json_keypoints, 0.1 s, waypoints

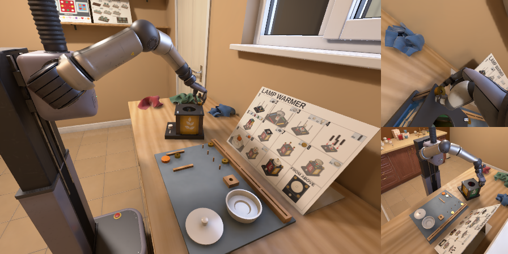R 595 72 148, 0 0 -100, 92 -38 0, 9, tips 9 25 104, 14 53 105, 6 38 53, -8 36 47. Base. Camera 232 -715 458, 33 82 -47, 93 -36 2
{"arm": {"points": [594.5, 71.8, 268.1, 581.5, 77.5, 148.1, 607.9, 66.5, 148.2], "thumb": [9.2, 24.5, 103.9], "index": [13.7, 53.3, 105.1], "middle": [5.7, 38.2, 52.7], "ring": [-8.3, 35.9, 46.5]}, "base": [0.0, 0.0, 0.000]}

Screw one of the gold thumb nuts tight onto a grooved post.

{"arm": {"points": [594.5, 72.4, 268.5, 585.2, 76.2, 148.5, 603.9, 69.1, 148.5], "thumb": [8.7, 23.9, 103.9], "index": [13.6, 53.4, 105.2], "middle": [5.7, 38.2, 52.6], "ring": [-8.3, 35.4, 46.9]}, "base": [-0.1, 0.1, 0.000]}
